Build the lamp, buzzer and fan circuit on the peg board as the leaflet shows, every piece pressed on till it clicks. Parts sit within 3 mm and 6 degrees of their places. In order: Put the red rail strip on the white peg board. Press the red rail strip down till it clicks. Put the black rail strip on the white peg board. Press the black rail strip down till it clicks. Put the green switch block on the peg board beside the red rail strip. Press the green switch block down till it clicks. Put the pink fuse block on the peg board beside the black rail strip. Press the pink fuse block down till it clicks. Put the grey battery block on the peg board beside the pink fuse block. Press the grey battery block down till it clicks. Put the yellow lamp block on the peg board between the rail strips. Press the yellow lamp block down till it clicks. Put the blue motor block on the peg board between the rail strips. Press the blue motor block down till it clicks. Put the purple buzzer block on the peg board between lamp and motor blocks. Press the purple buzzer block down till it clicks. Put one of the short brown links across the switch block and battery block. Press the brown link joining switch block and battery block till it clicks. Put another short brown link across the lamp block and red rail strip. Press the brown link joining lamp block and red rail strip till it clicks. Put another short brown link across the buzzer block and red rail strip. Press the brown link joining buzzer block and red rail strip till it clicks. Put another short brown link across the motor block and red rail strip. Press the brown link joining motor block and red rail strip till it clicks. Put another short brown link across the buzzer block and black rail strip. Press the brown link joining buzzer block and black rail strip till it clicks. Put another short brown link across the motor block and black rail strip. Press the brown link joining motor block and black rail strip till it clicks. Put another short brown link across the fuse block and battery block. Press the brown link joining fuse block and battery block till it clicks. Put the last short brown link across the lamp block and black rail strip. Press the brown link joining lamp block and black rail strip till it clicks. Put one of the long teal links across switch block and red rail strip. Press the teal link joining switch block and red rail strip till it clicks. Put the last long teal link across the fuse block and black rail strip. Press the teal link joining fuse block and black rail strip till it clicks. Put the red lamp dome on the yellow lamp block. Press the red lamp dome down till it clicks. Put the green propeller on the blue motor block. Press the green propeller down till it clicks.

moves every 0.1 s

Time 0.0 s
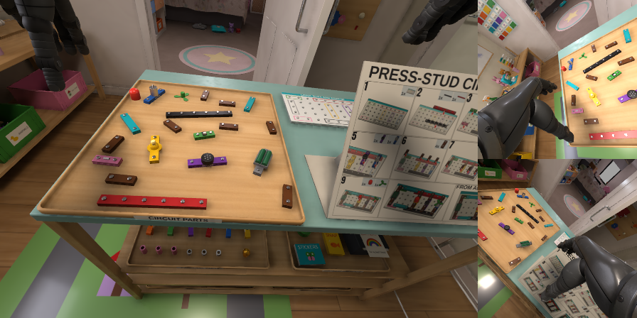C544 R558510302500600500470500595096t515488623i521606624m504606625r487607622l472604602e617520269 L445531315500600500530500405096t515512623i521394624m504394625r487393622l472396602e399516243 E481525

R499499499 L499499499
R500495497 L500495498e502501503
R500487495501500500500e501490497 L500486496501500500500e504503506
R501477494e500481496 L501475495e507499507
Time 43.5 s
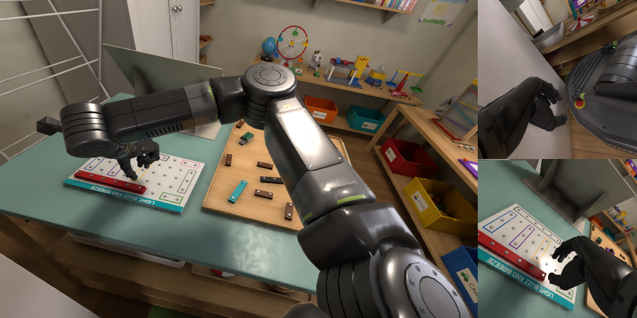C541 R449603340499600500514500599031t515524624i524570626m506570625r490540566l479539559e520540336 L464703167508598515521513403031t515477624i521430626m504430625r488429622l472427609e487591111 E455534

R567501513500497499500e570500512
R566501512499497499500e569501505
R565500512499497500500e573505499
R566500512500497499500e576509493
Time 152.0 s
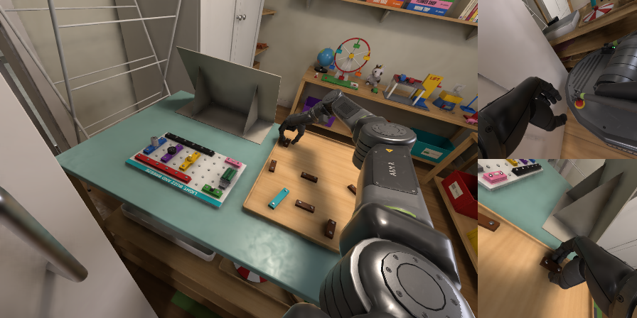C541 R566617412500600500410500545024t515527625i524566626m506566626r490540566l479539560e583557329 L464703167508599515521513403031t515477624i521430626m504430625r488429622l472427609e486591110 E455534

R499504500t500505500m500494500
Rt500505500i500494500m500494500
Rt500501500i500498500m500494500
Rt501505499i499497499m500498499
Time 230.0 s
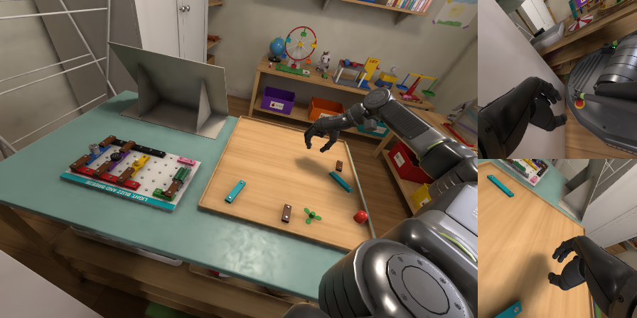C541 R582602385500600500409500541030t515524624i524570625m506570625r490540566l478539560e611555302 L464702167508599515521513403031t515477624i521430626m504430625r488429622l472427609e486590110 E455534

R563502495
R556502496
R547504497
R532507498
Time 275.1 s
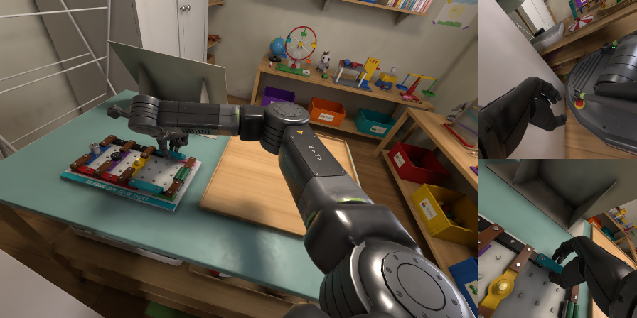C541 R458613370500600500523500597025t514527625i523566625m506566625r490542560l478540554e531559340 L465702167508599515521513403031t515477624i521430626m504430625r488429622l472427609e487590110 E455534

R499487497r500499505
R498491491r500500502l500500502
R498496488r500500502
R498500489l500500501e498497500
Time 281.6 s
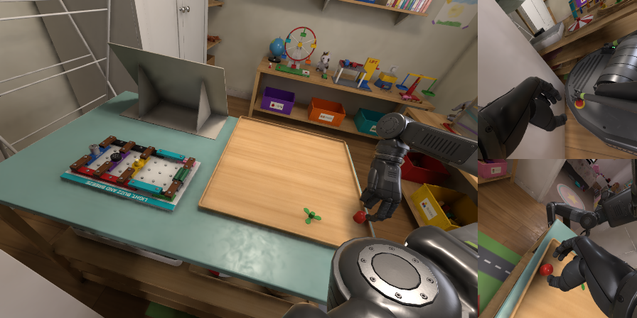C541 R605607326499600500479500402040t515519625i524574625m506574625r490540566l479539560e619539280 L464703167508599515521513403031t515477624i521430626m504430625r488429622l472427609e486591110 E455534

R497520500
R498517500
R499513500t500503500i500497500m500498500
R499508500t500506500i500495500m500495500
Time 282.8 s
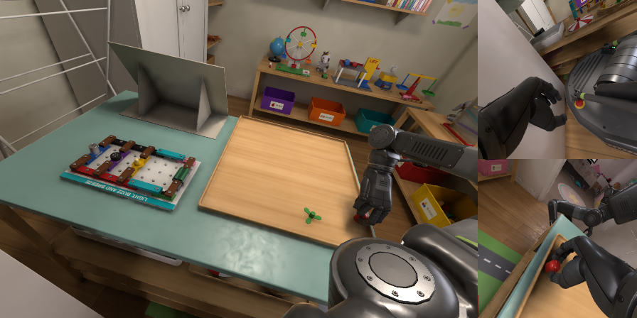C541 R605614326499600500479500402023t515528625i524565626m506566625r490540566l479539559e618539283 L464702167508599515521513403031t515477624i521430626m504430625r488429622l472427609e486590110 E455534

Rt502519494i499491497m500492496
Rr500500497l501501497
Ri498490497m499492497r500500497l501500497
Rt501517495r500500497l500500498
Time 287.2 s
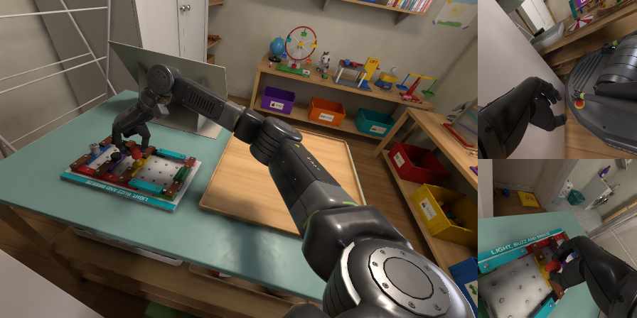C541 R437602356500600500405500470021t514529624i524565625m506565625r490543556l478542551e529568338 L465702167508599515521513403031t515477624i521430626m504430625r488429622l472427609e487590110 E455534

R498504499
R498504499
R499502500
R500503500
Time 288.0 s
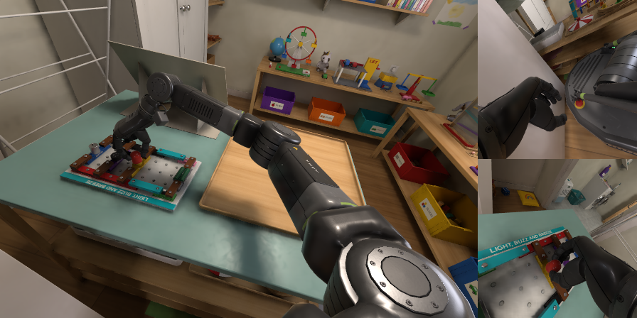C541 R437607356500600500405500470021t514529624i524565625m506565625r490543556l478542551e529571338 L465702167508599515521513403031t515477624i521430626m504430625r488429622l472427609e487590110 E455534

R500508500500500500500
R500507500t501516495
R500506500
R500503500
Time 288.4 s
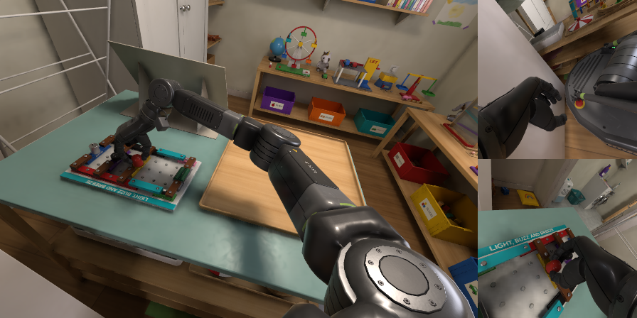C541 R437610356500600500404500470021t514529624i524565625m506565625r490543556l478542551e530572338 L465702167508599515521513403031t515477624i521430626m504430625r488429622l472427609e487590110 E455534

hold
hold
R500501500t501508498i499495499m500496499
R500500500t501500500i500501500m500500501
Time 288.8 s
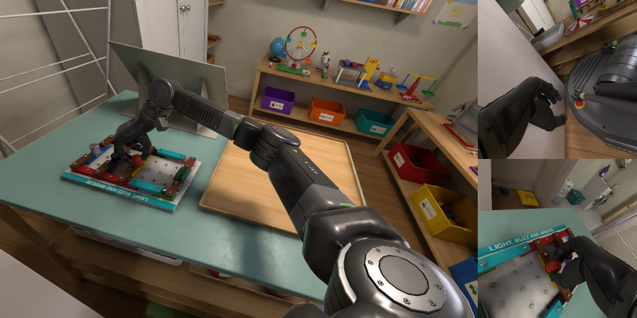C541 R437610356500600500404500470021t513529624i524565625m506565625r490543556l478542551e529572338 L465702167508599515521513403031t515477624i521430626m504430625r488429622l472427609e487590110 E455534

Rt500499500m500501500
Rt500499500i500502500m500502500
Rt500499500i500502500m500502500
Rt500498500i500503500m500503500
Rt501495500i500504500m500504500r500498504l500498503
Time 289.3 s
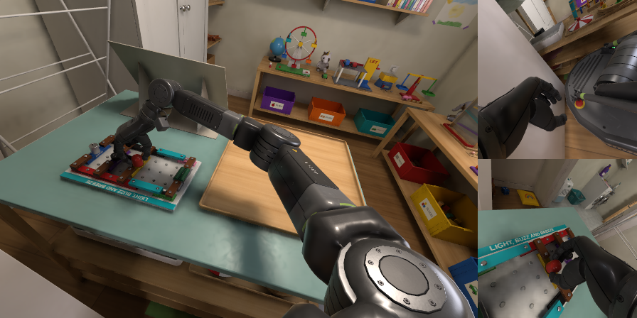C541 R437610356500600500404500470026t513527624i524567625m506567625r490543556l478542551e529572338 L465702167508599515521513403031t515477624i521430626m504430625r488429622l472427609e487590110 E455534

Rt501496500r500499503l500499503
Rm501502500r500498507l501498506
R500498500t501498500i500502500m501502500r500499504l501500504
R499493500t501498500i500502500m501502500r500500504l500500503
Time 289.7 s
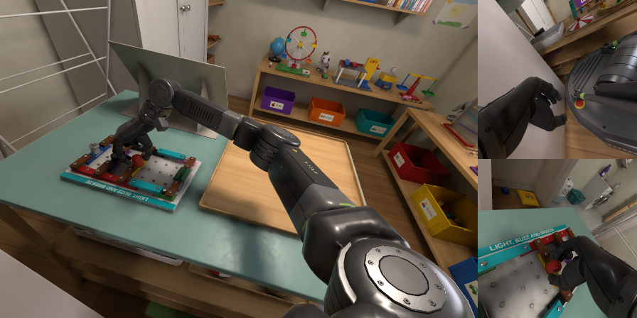C541 R437610356500600500404500470033t514523624i524571625m506571625r490541561l478540555e529572338 L465702167508599515521513403031t515477624i521430626m504430625r488429622l472427609e487590110 E455534

R499487500i500502500m500502500r500500502l500500502
R499484500r500500502
R498484500r500500502e498490501
R491489498r500500502l501500501e491491500
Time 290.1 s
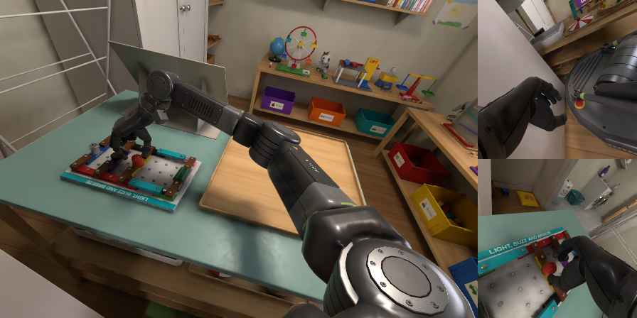C541 R436605356500600500405500470037t515521624i524573625m506573625r490541564l478540558e529570338 L465702167508599515521513403031t515477624i521430626m504430625r488429622l472427609e487590110 E455534

R484494497r500499501
R482498496r500499501
R485500497l500499501
R492502499
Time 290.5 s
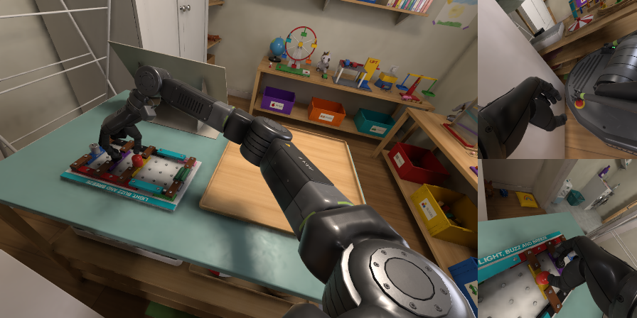C541 R431603355500600500404500470037t515521624i524573625m506573625r490540566l479540559e523568337 L465702167509598515521513403031t515477624i521430626m504430625r488429622l472427609e487590110 E455534

R497503500
R499505500
R500507500
R500509500
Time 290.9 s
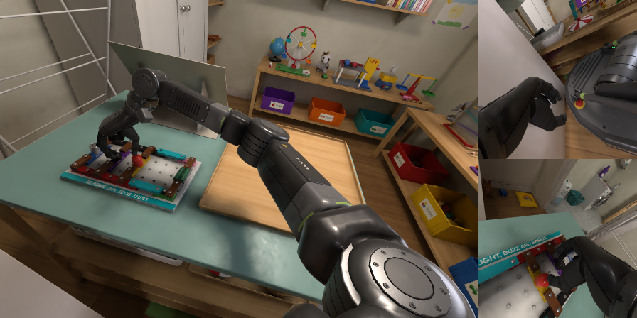C541 R429605355500600500404500470038t515520624i524573625m506573625r490540566l478539560e521569337 L465702167508598515521513403031t515477624i521430626m504430625r488429622l472427609e487590110 E455534

R500513500
R500516500
R501518501
R501519501
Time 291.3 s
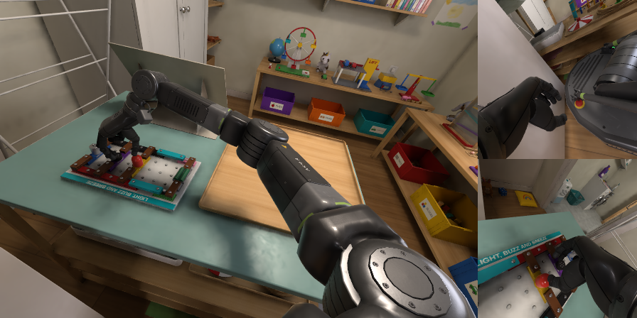C541 R428605355500600501404500470038t514520624i524573625m506573625r490540566l478539560e520569338 L464703168508598515521513403031t515477624i521430626m504430625r488429622l472427609e486591111 E455534

Rt501500501
hold
Rt501499502
hold
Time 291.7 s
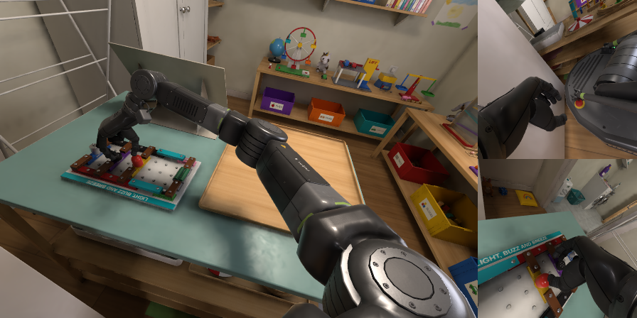C541 R428605355501600501404501470038t515520624i524573625m506573625r490540566l478539560e520569338 L464703168508598515521513403031t515477624i521430626m504430625r488429622l472427609e486591111 E455534

R501519502
R502522502
R502523501
hold
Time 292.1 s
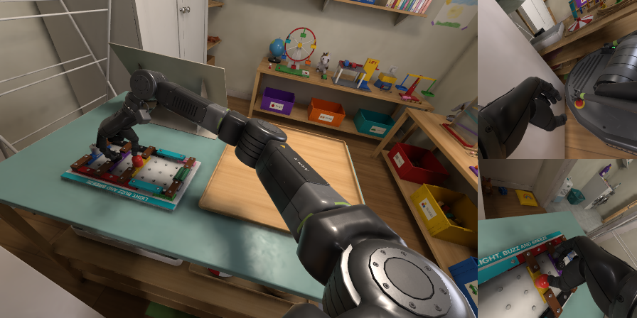C541 R428605356501600501404501470039t514519625i524573625m506573625r490540566l478539560e519569338 L464703168508598515521513403031t515477624i521430626m504430625r488429622l472427609e486591111 E455534

Rt502501501
R502524502t502502501
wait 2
R503510502t502503500
R504498501t502505500i500497500m500497500
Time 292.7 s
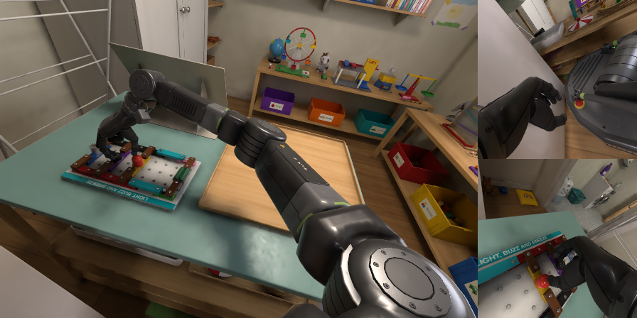C541 R428605356502600501405502470038t514520625i524573625m506573625r490540566l478539560e519569338 L464703168509598515521513403031t515477624i521430626m504430625r488429622l472427609e486591111 E455534

R512495499t501507500i500495500m500495500
R525494495i500495500m500495500
R542496491500499502500t500505500i500495500m500495500e549502507
R555498488t500504499i500498500m500498500e560501505
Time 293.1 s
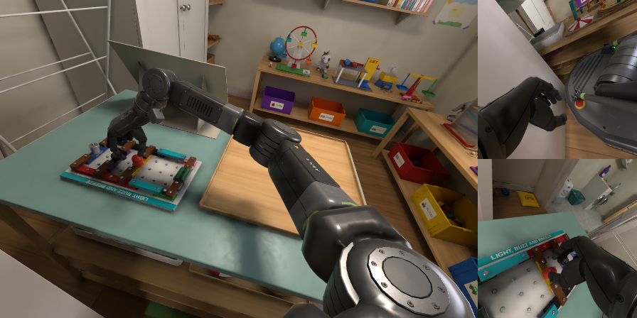C541 R438603353500600501405500470026t515527625i524568625m506568625r490540566l478539560e532569339 L465702167508598515521513403031t515477624i521430626m504430625r488429622l472427609e487590110 E455534

R563500486499499500500t500511497i499495499m500495498r500500498l501500498e566501501
R566501485499498500500t499500500i500499500m500499500r500500501l501500500e568500496
R566501486r500500501e568496491
R566499486t500495501m500501501r500500501l500500501
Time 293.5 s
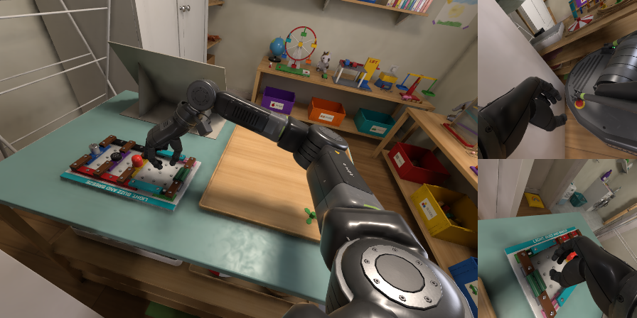C541 R464603347499600501405500468020t515530624i524565625m506565625r490540566l479539559e560569338 L465702167508598515521513403031t515477624i521430626m504430625r488429622l472427609e487590110 E455534

R566499485499498499500
R566499485
R566500486499498499500
R565500487
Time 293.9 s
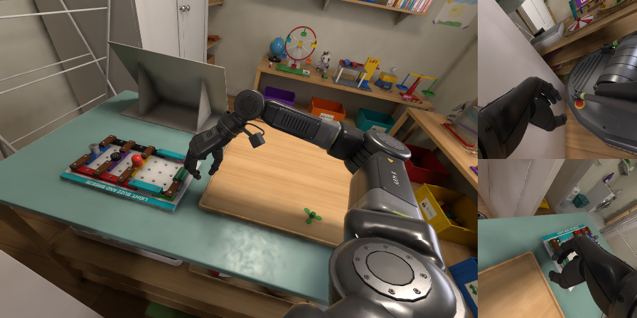C541 R492603341499600500406500466022t515528624i524565625m506565625r490540566l479539560e586562328 L464702167508599515521513403031t515477624i521430626m504430625r488429622l472427609e486590110 E455534

R565500486499498499500
R565499486
R566500486500498500500e542463449
R565500486
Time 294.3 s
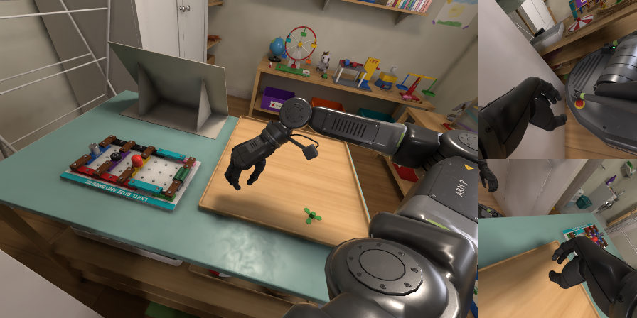C541 R516603336500600500406500465022t515528624i524565625m506565625r490540566l479539560e606547309 L464702167508599515521513403031t515477624i521430626m504430625r488429622l472427609e486590110 E455534

R565499486499499500500
R565500486499498499500
R564500487
R562499487499498499500
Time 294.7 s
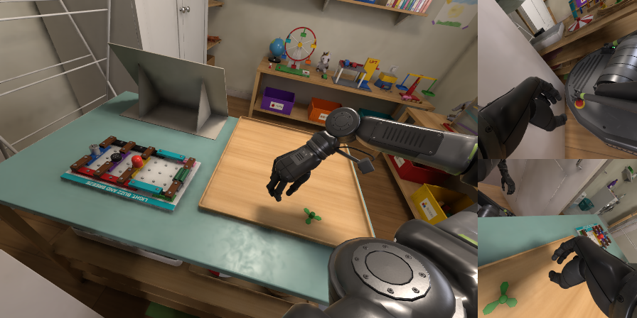C541 R546603330499600500407499463022t515528624i524565625m506565625r490540566l479539560e617537287 L464703167508599515521513403031t515477624i521430626m504430625r488429622l472427609e486591110 E455534

R556500488
R547501490
R532505494500499499500
R519506497
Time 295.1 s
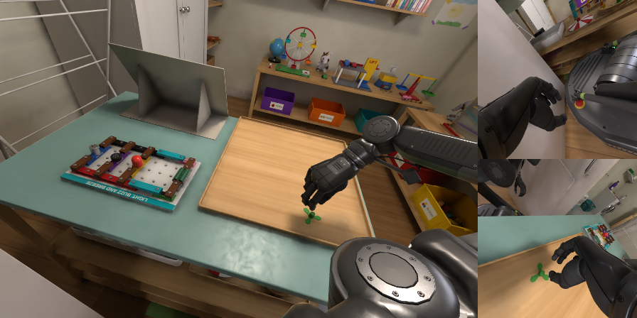C541 R566604325499600500408499461022t515528624i524565625m506565625r490540566l479539560e620535274 L464703168508599515521513403031t515477624i521430626m504430625r488429622l472427609e486591111 E455534

R508505499
hold
hold
R499499500
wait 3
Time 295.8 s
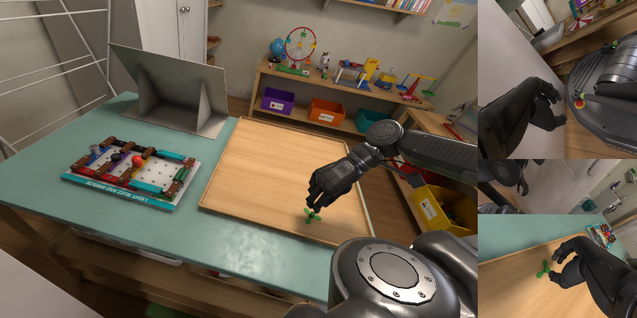C541 R568606325500600500408500461022t515528624i524565625m506565625r490540566l479539560e620535273 L464703168508599515521513403031t515477624i521430626m504430625r488429622l472427609e486591111 E455534

R498499500
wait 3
R497505501
R496511502500501500500
R497517502
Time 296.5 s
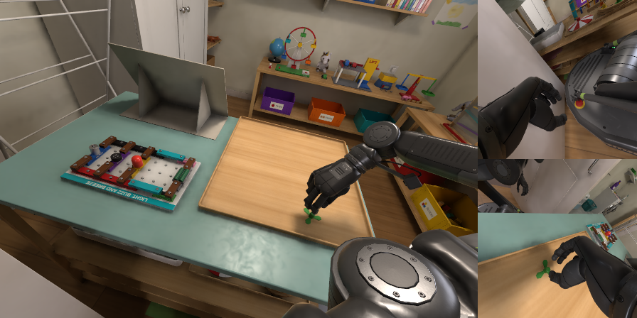C541 R568608325500600500408500461022t515528624i524565625m506565625r490540566l479539560e620536274 L464703168508599515521513403031t515477624i521430626m504430625r488429622l472427609e486591111 E455534

R498521502
R498519501
R499513500t500503500i500497500m500497500
R499507500t500505500i500495500m500495500
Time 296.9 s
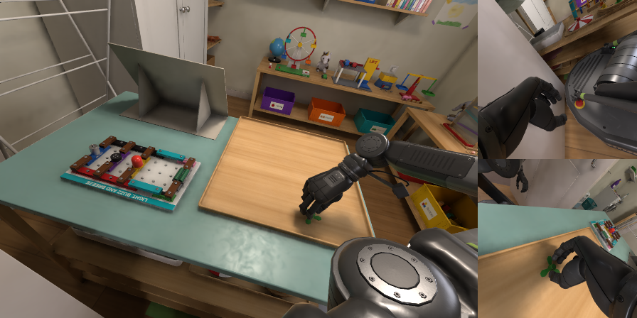C541 R567616326500600500408500462021t515529624i524565625m506565625r490540566l479539560e620538276 L464703167508599515521513403031t515477624i521430626m504430625r488429622l472427609e486591110 E455534

R499503500t500505500i500495500m500495500
R498501500t500504500i500495500m500495500
Rt500504500i500495500m500495500
Rt500504500i500495500m500495500
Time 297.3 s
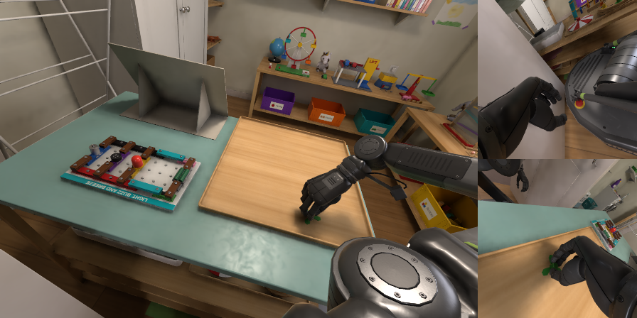C541 R567617326500600500408500462010t515534624i524559626m506559625r490540566l479539560e620538277 L464703168508599515521513403031t515477624i521430626m504430625r488429622l472427609e486591111 E455534

Rt499500500i500494500m500495500
Rt500503499i499498499m500499499
Rt501509497i499497498m500497498r500500498l500500498
Rt502516495i499496498m500496497r500500497l501500497
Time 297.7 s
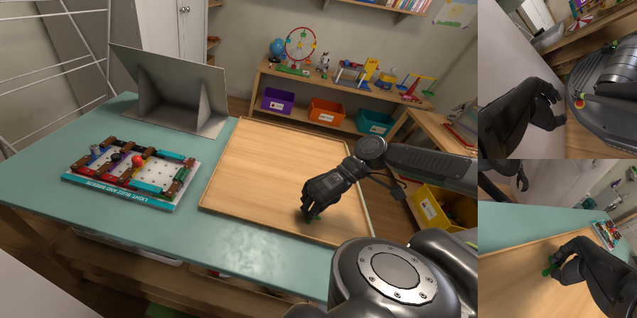C541 R567617326500600500408500462007t515534625i524556626m506556625r490540566l479539560e620538277 L464703168508599515521513403031t515477624i521430626m504430625r488429622l472427609e486591111 E455534

Ri499494498m499494497r500500497
Ri498493497r500500497l501501497
Ri498492497m499493497r500500497
Rr500500497l500500498
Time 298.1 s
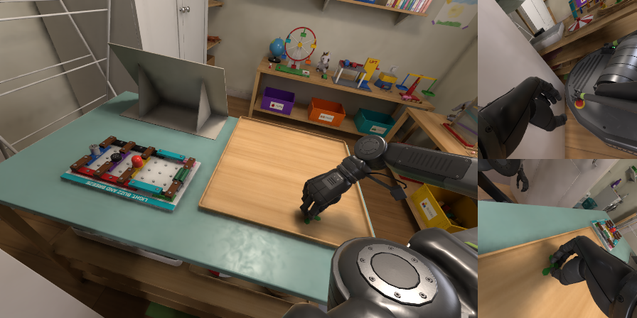C541 R567617326500600500408500462005t515537624i524557625m506556625r490540562l479540555e620538277 L464703168508599515521513403031t515477624i521430626m504430625r488429622l472427609e486591111 E455534

R499493500r500500497l500500498
R499481500500500499500
R488471503500501499500r500501497l500501498
R469466507500502500500
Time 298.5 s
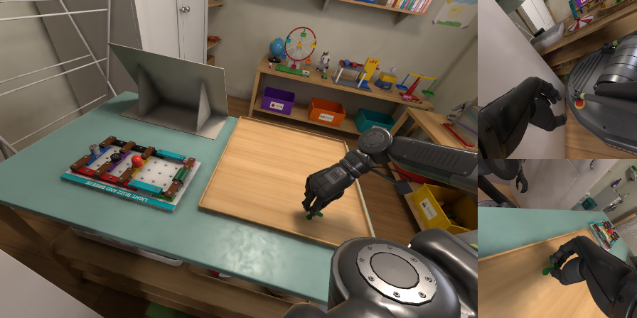C541 R567612326500600500408500462005t515536624i524556625m506556625r490540559l479540554e620536275 L464703167508599515521513403031t515477624i521430626m504430625r488429622l472427609e486591110 E455534

R450472511500506500500
R438484515500513500500r499501499l500501499
R432494516500517500500
R431498516500517500500
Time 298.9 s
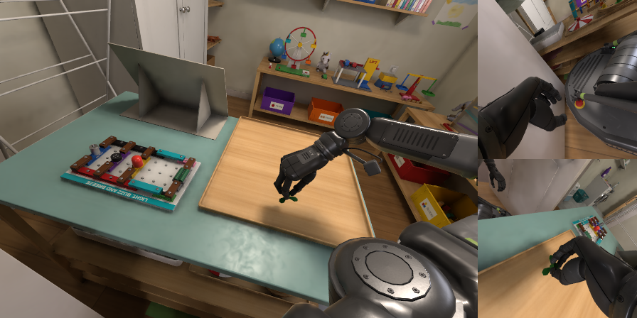C541 R543603332501600500403501477005t515536624i524556625m506556625r490541557l478541552e616536287 L464703168508599515521513403031t515477624i521430626m504430625r488429622l472427609e486591111 E455534

R430499516500515501500t501513495r500501499l500501499
R429499517500514501500
R430499517501514501500
R430498517501514500500
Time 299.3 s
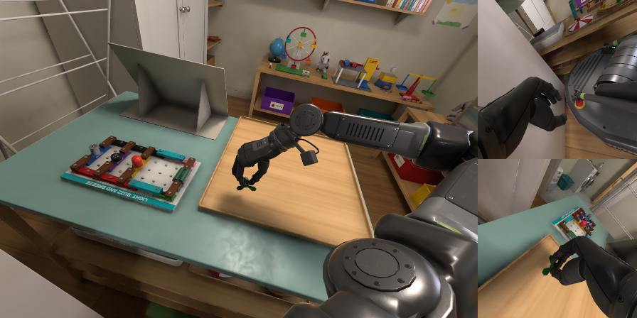C541 R515602338501600499400501497004t515537624i524556625m506556625r490542556l478542551e606543308 L464703167508599515521513403031t515477624i521430626m504430625r488429622l472427609e486591110 E455534

R430498517501514501500
R430499517501514501500
R430499518501514500500
R428498518501514500500e430543537
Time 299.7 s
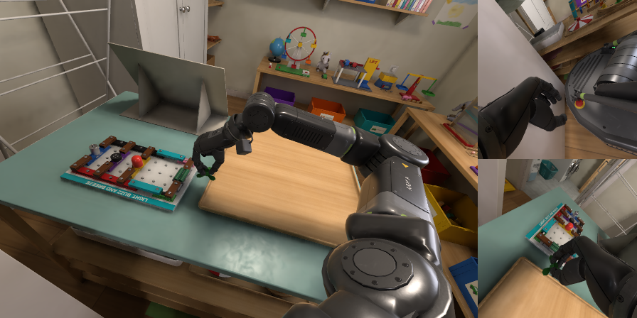C541 R487602344500600499401500516004t515537624i524556625m506556625r490542556l478542551e585565328 L464703167508599515521513403031t515477624i521430626m504430625r488429622l472427609e486591110 E455534

R428499518501514500500
R430499517501514500500
R430499517501514500500
R430499517501514500500
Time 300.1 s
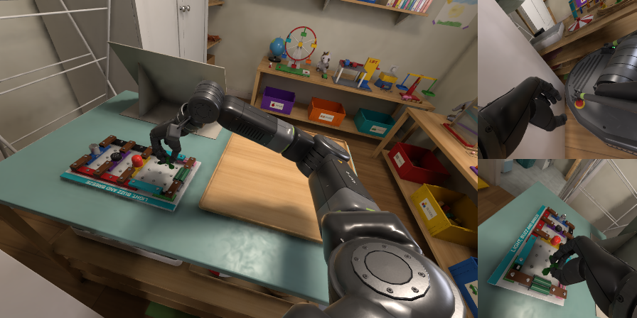C541 R458601351500600499406500535004t515537624i524556625m506556625r490542556l478542551e556576337 L465702167508599515521513403031t515477624i521430626m504430625r488429622l472427609e487590110 E455534

R430500517501514499500
R429500517501514499500
R430500517501514500500e428491492
R432499517502513500500e429485486
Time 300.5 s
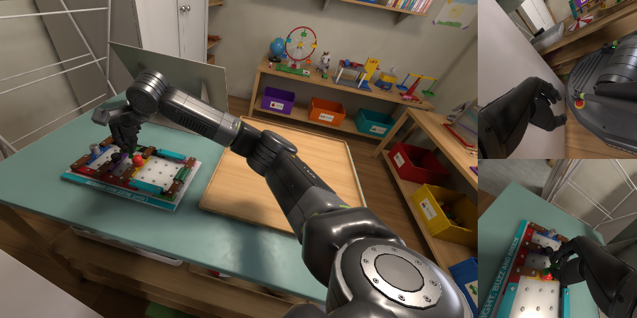C541 R433601357500600498414501550004t515537624i524556625m506556625r490542556l478542551e525575336 L465702167508599515521513403031t515477624i521430626m504430625r488429622l472427609e487590110 E455534

R436499517502513500500e431483481
R442499515502512500500
R455500512502509500500
R468499509502506500500
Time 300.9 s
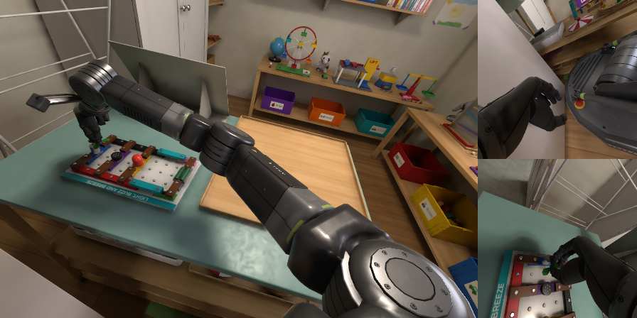C541 R406600363500600499424501566004t515537624i524556625m506556625r490542556l478542551e499568327 L465702167509598515521513403031t515477624i521430626m504430625r488429622l472427609e487590110 E455534

R482500506
R493499504501501500500
hold
hold
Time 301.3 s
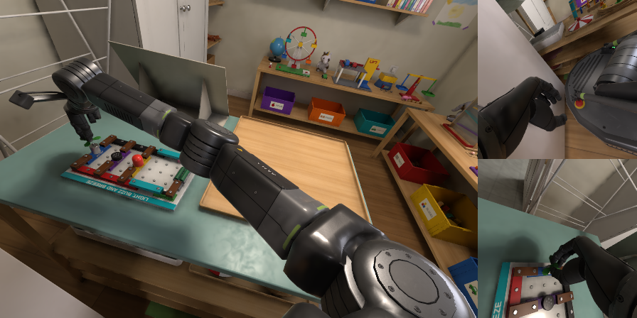C541 R401600364500600499426501567004t515537624i524556625m506556625r490542556l478542551e493565323 L465702167509598515521513403031t515477624i521430626m504430625r488429622l472427609e487590110 E455534

hold
hold
hold
R502499501t500513496i498492497m500495498r500501499
hold
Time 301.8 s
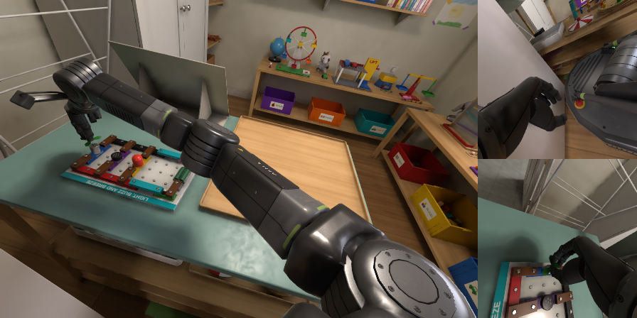C541 R401600364500600500426500567004t515537624i524556625m506556625r490542556l478542551e493565323 L465702167509598515521513403031t515477624i521430626m504430625r488429622l472427609e487590110 E455534

hold
R501500500
hold
hold
R501500501500502500500
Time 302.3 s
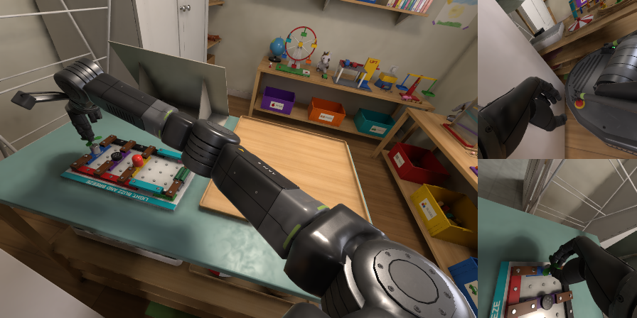C541 R402600365500600500426500567005t514537624i524556625m506556625r490543556l478542551e493565324 L465702167509598515521513403031t515477624i521430626m504430625r488429622l472427609e487590110 E455534

R501502502
R501503501500502501500
R501504500
R501504500
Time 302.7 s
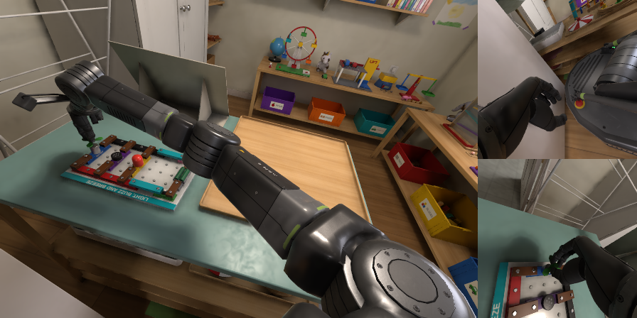C541 R402602365499600500428500569005t514537624i524556625m506556625r490543556l478542551e494566324 L465702167509598515521513403031t515477624i521430626m504430625r488429622l472427609e487590110 E455534

R500505501
R500505501
R501505500
R501504500
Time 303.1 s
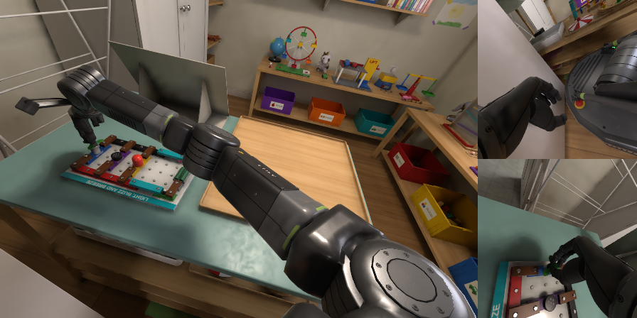C541 R402604365499600500428500569005t514537624i524556625m506556625r490543556l478542551e494568324 L465702167509598515521513403031t515477624i521430626m504430625r488429622l472427609e487590110 E455534

R501504501
R500503500
R500503500
hold
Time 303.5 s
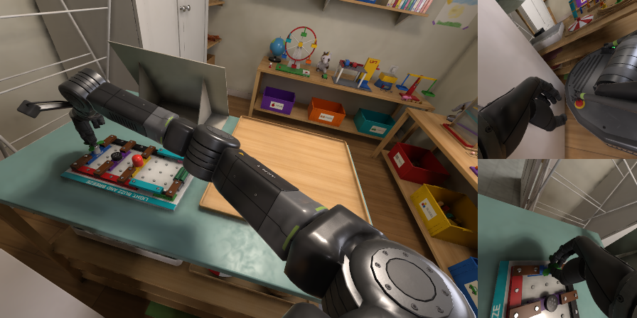C541 R402605365499600500428499569005t514536624i524556625m506556625r490543556l478542551e494568324 L465702167509598515521513403031t515477624i521430626m504430625r488429622l472427609e487590110 E455534

hold
R501501501500500499500t501510497i499494498m500495498
R501499501t500503499i500498499m500498499
Rt500499500i500501500m500501500
Rt500499500m500502500
